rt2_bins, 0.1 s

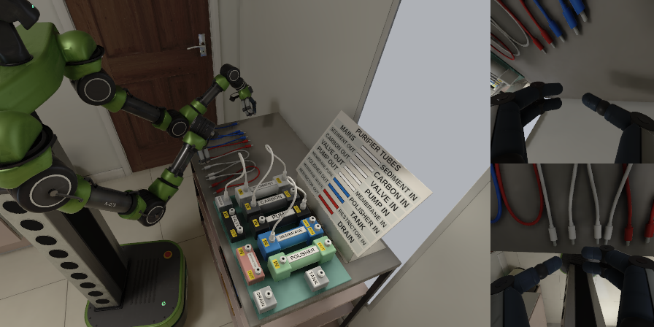R 411 207 920, 0 2 -100, 36 -93 -2, 26, tips 0 -22 130, 12 21 131, -12 21 131. L 679 464 958, 36 -49 -80, 44 84 -32, 26, tips 0 22 129, 12 -21 131, -12 -21 131. Base. Camera 491 -695 1757, 9 71 -70, 99 -12 1

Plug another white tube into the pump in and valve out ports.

0 130 129 125 128 128 128 204 128 129 128 128 128 128 128 128 128 128 128 128 128 128 128 203 128 128 128 128 128 128 128 128 128 128 128 128
